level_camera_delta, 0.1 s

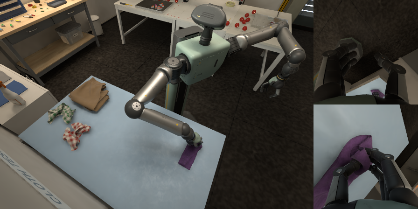R 282 991 415, 44 89 14, 84 -46 27, 9, tips 0 -14 145, 23 3 147, 0 13 147, -23 2 146. L 829 829 731, 0 100 0, 27 0 -96, 43, tips 0 31 145, 23 -30 146, 0 -30 147, -23 -30 147. Base. Camera 1824, 0 80 60, 100 0 0

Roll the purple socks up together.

R501501500495500519491t500510496i500496498m500493498r500495499 L501500500500500500501t500500500i500500500m500500499r500500499 B500500500
